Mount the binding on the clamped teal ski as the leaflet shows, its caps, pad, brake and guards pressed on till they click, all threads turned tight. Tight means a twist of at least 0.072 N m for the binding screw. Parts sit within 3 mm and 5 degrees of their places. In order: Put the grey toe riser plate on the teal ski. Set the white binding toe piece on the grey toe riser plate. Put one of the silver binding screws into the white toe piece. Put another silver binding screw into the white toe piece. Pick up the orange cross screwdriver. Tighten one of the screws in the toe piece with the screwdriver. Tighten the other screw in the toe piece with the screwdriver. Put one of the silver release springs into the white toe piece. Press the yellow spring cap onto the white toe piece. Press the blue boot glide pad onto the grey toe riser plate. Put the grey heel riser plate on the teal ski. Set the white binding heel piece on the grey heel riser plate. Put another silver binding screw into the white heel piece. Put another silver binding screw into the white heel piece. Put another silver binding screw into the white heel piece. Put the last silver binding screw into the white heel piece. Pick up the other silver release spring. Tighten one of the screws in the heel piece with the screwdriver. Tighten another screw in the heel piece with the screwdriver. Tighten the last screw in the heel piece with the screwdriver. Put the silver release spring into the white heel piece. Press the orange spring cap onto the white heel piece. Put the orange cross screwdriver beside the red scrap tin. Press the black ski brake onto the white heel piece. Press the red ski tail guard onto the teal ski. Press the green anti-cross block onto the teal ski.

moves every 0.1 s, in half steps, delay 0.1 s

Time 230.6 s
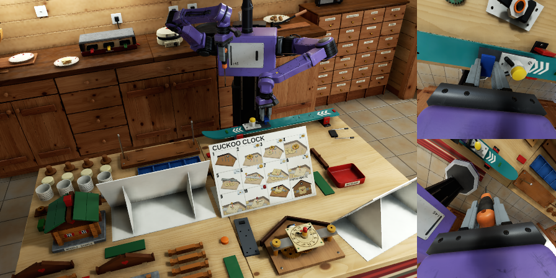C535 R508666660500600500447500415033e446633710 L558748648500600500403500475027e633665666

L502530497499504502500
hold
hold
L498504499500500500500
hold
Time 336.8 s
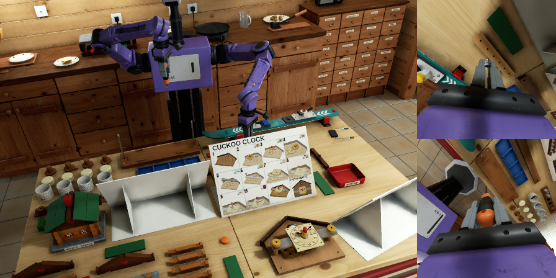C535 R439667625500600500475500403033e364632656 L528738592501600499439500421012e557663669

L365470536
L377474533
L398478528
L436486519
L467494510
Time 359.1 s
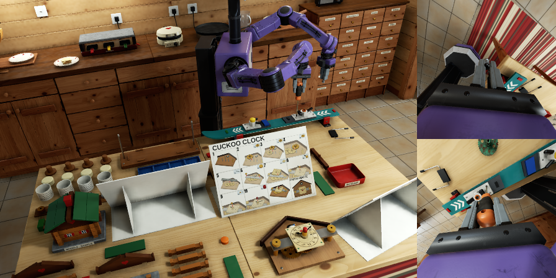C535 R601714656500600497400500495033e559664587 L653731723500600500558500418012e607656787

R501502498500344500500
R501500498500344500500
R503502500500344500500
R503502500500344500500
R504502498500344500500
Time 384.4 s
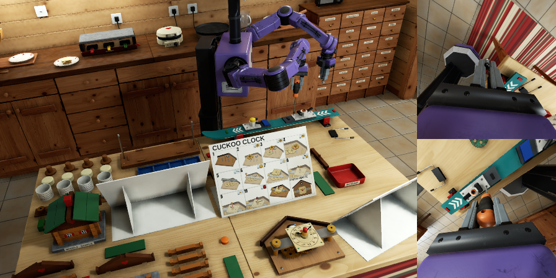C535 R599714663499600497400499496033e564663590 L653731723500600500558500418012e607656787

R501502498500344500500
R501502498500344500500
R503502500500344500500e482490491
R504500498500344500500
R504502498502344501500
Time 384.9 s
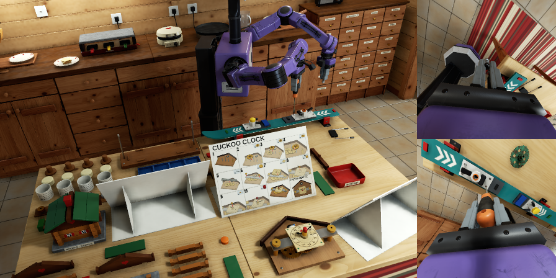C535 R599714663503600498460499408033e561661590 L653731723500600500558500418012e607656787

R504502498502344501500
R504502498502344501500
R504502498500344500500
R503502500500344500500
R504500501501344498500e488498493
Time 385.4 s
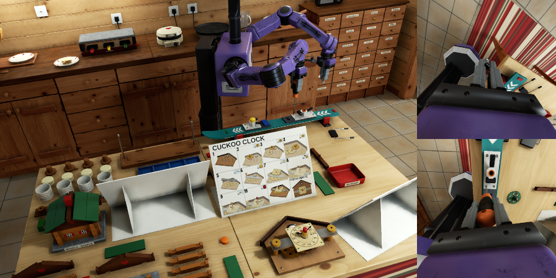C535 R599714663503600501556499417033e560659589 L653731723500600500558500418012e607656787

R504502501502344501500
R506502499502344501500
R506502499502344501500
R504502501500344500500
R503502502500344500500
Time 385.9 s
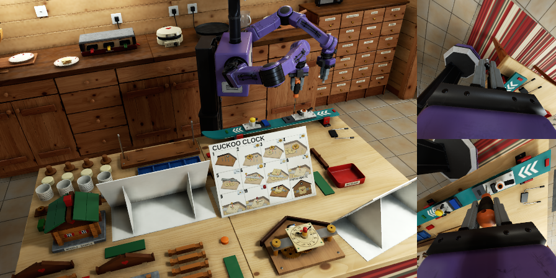C535 R600714663500600503599500514033e559659589 L653731723500600500558500418012e607656787

R503502502500344500500
R504502501502352501500
R503502500502392501500
R503502500500440500500
hold
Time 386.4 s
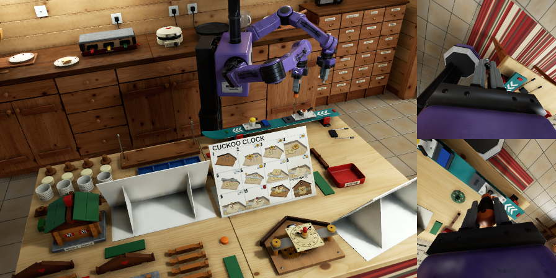C535 R600714663497600502534499594033e560656591 L653731723500600500558500418012e607656787

hold
hold
hold
R503504500
R503508500
R503512500
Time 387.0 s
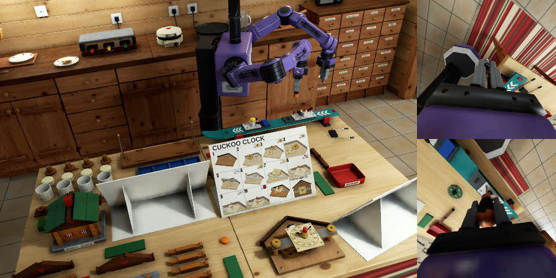C535 R600714663497600501528500596033e560655591 L653731723500600500558500418012e607656787

R503516500500508500500
R503514500500548500500
R503510500500596500500
R501508498500632500500e486516485
R501508498500650500500
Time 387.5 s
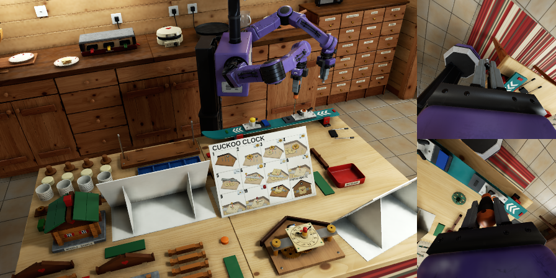C535 R600716663498600502565500576033e560657590 L653731723500600500558500418012e607656787

R501508498502656501500
R501508498502658501500
R501508498500658500500
R502508501500658500500
R502508501500658500500
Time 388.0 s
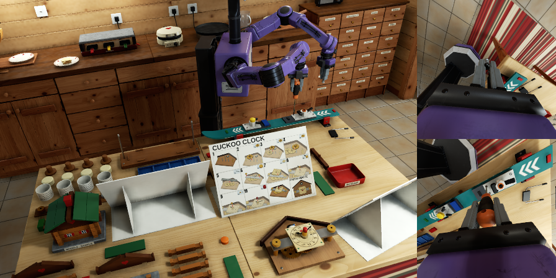C535 R599716663501600503599499486033e559659589 L653731723500600500558500418012e607656787

R503508500500658500500e498512493
R503508500500658500500
R503508500500658500500
R502508501500658500500
R503508502500658500500
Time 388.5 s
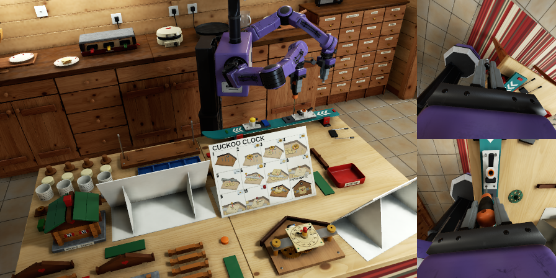C535 R599716663503600500531499405033e560661589 L653731723500600500558500418012e607656787

R503508502500658500500
R504508501500658500500
R504508501500658500500
R504508501500658500500e507518498
R504508501500658500500
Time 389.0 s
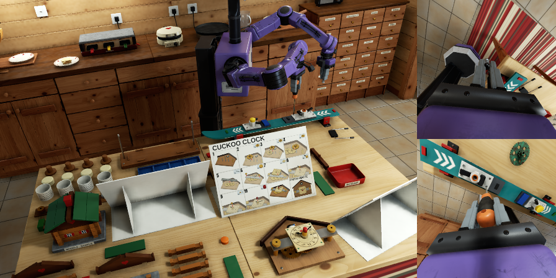C535 R599716663502600497428500431033e562662590 L653731723500600500558500418012e607656787

R506508499500658500500
R506506499502658501500
R506502499502648501500
R506496499499606502500
R504490501499550502500
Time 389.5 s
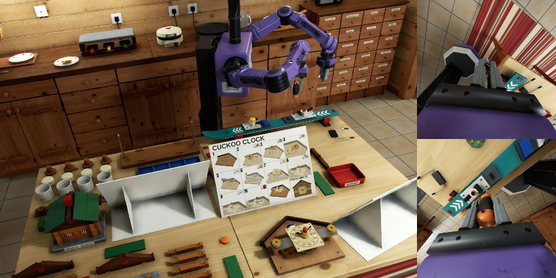C535 R599716663499600498405500532033e565666590 L653731723500600500558500418012e607656787

R502490501500472500500
R502494501500408500500
R500500500500368500500
R501502498500352500500
R501502498500346500500
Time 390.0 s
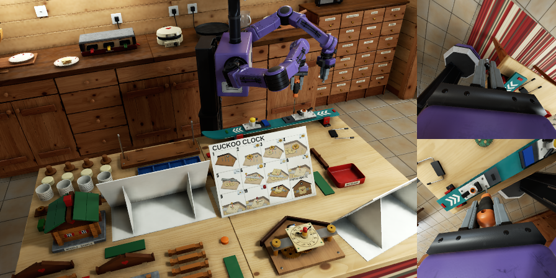C535 R599714664500600497400499495033e565665590 L653731723500600500558500418012e607656787

R501500498500346500500
R501502498500344500500e482490491
R501502498500344500500
R503502500502344501500
R504502498502344501500
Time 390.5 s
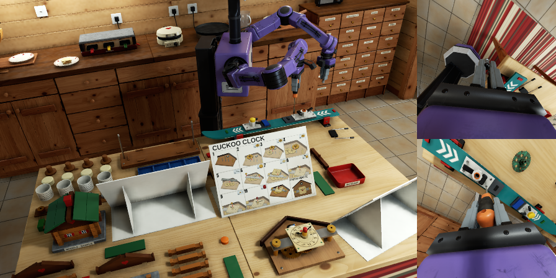C535 R599714663503600498460499408033e562662590 L653731723500600500558500418012e607656787

R504500498500344500500
R504502498500344500500
R504502498501344498500
R504502498502344501500
R506502499502344501500
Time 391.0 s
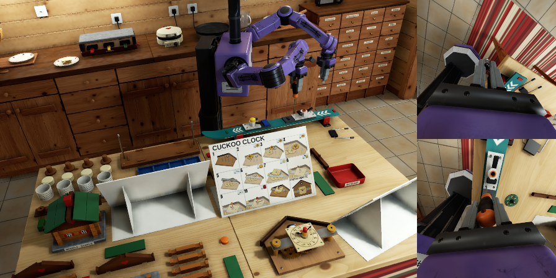C535 R599714663503600502573499432033e559660588 L653731723500600500558500418012e607656787

R506500499500344500500e491494496
R504502501501344498500
R504502501500344500500
R504502501500344500500
R503502502500344500500
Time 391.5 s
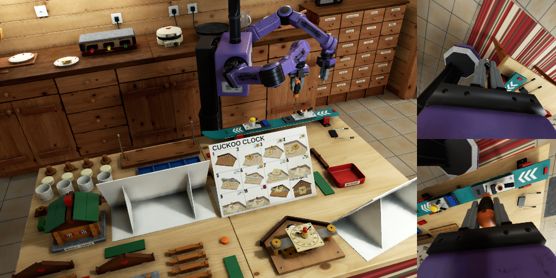C535 R600714663500600503597499525033e559659589 L653731723500600500558500418012e607656787

R503502502502344501500
R503502502502352501500
R504502501500392500500
R503502500500440500500
hold
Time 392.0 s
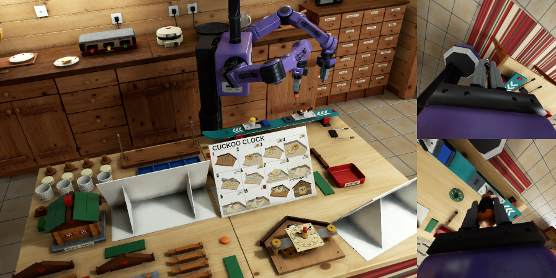C535 R600714663497600502534499594033e560656590 L653731723500600500558500418012e607656787

hold
R503502500500498500500
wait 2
R503504500
R503508500
R503512500
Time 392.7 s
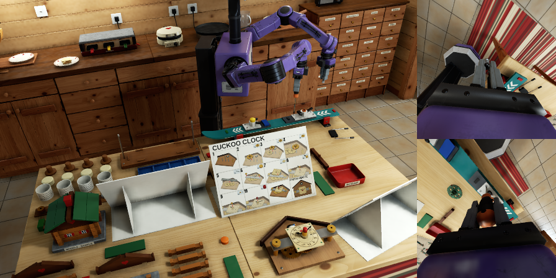C535 R600714663497600502528499596033e560656591 L653731723500600500558500418012e607656787

R503516500500508500500
R503514500500550500500
R503510500500596500500e490514487
R503508500500632500500
R501508498500650500500
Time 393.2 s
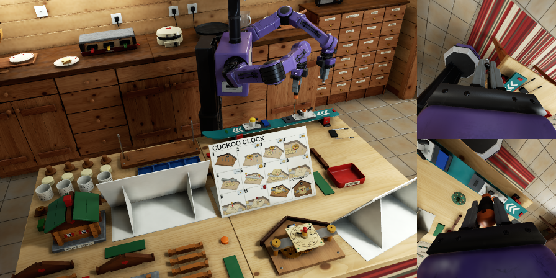C535 R600716663498600502557499582033e560657590 L653731723500600500558500418012e607656787

R501508498502656501500
R501508498502658501500
R501508498500658500500
R502508501500658500500
R502508501500658500500e494514491
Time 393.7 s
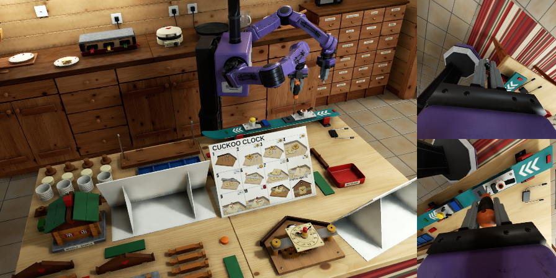C535 R599716663502600503597499476033e559660588 L653731723500600500558500418012e607656787

R503508500500658500500
R503508500502658501500
R503508500501658498500
R502508501500658500500
R503508502500658500500
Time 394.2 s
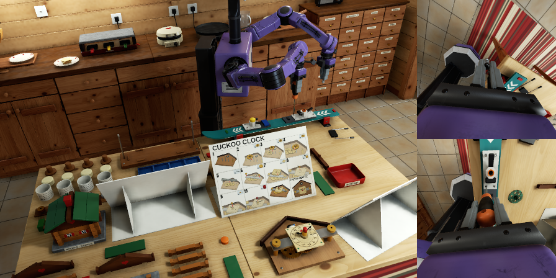C535 R599716663504600500520499402033e561662589 L653731723500600500558500418012e607656787

R503508502500658500500
R504508501500658500500
R504508501500658500500e508516499
R504508501500658500500
R504508501500658500500
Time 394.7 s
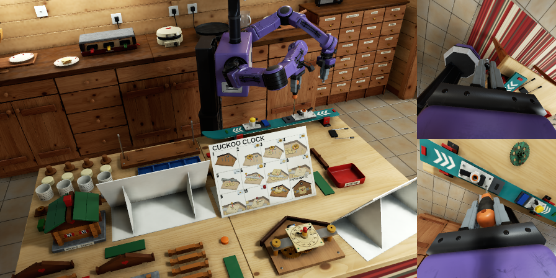C535 R599716664502600497421500439033e563664590 L653731723500600500558500418012e607656787

R504508501500658500500
R506506499500658500500
R506502499502650501500
R506496499502608501500
R504490501502550501500
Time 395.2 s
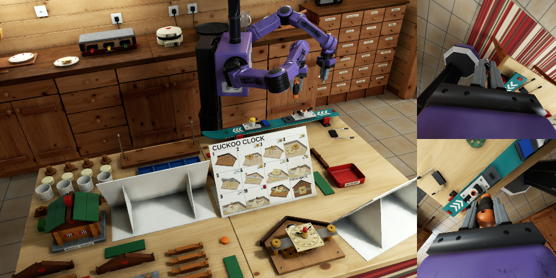C535 R599716664499600497405500532033e565667590 L653731723500600500558500418012e607656787

R503490500500472500500
R502494501500408500500
R500500500500368500500
R500502500500352500500
R501502498500346500500
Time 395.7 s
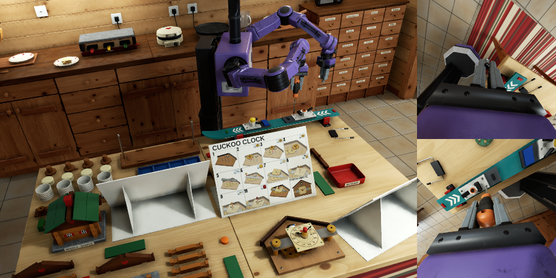C535 R599714664499600497400499495033e565665590 L653731723500600500558500418012e607656787

R501502498500344500500e482486491
R501500498500344500500
R501502498500344500500
R504502498500344500500
R504502498500344500500
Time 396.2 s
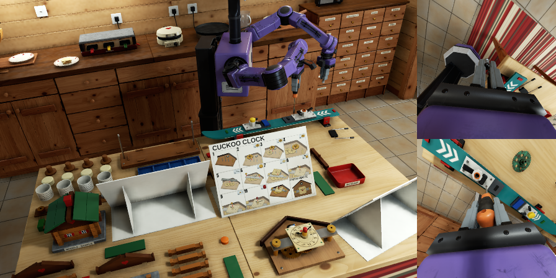C535 R599714663503600498471499404033e562662589 L653731723500600500558500418012e607656787

R504502498500344500500
R504500498500344500500
R503502500500344500500
R504502498502344501500e484496491
R503502500502344501500
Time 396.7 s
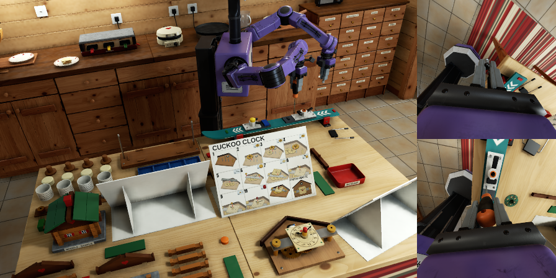C535 R599714663503600501565499424033e560660589 L653731723500600500558500418012e607656787

R506502499502344501500
R506502499500344500500
R504502501500344500500
R504502501500344500500
R503502502500344500500
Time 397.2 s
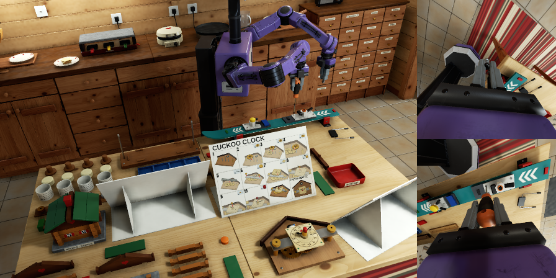C535 R600714663500600503597499525033e559659589 L653731723500600500558500418012e607656787

R503502502500344500500e498490503
R504500501500352500500
R504500501502392501500
hold
hold
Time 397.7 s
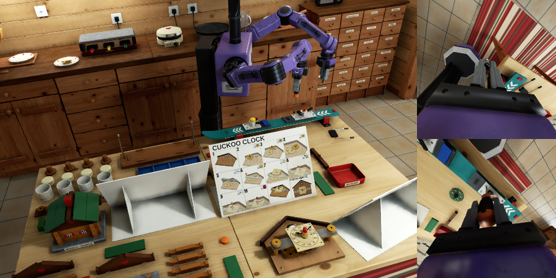C535 R600714663497600502533499594033e560657590 L653731723500600500558500418012e607656787

hold
R503502500500498500500
hold
hold
R503506500
R503510500
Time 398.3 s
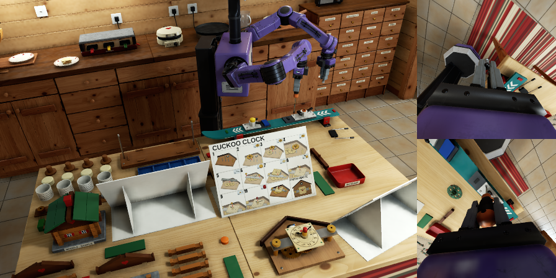C535 R600714663497600502528499596033e560657590 L653731723500600500558500418012e607656787

R503514500
R501516498500508500500
R501514498500548500500
R503510500500596500500
R503508500500632500500
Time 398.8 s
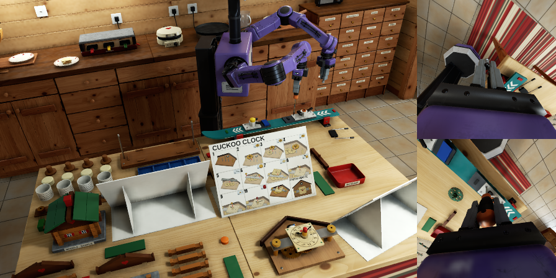C535 R600716663498600502549499587033e560658590 L653731723500600500558500418012e607656787

R501508498500650500500
R501508498500656500500
R501508498500658500500e488516486
R501508498500658500500
R501508498500658500500
